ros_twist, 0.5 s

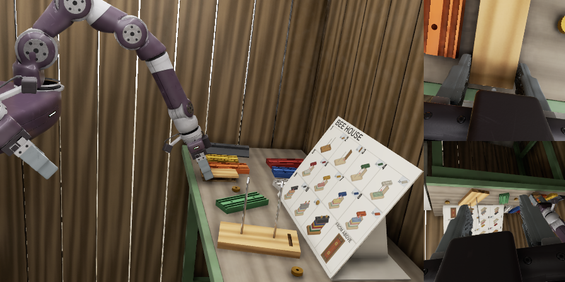R 259 -210 234, 46 46 -76, -69 72 2, 65. L 535 354 28, 43 11 -90, 24 -97 0, 61. Base. Camera 625 -938 555, -6 95 -31, 99 9 9

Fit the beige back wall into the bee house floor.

right_twist: {linear: {x: 0.026, y: -0.021, z: -0.003}, angular: {x: -0.13, y: 0.03, z: 0.15}}
right_gripper: {position: 0.044}
left_twist: {linear: {x: 0.002, y: -0.005, z: 0.067}, angular: {x: 0.00, y: 0.01, z: 0.00}}
left_gripper: {position: 0.047}
cmd_vel: {linear: {x: 0.000, y: 0.000}, angular: {z: 0.000}}
